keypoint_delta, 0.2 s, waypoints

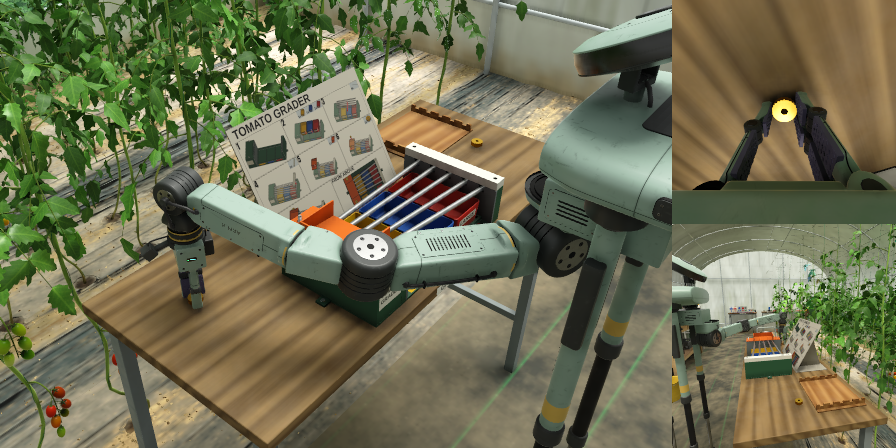R -276 934 1038, 0 100 0, -34 0 94, 28. Base. Camera 957, 0 59 81, 100 0 0

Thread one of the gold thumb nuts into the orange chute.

R503488502491500526509500474 B500500500
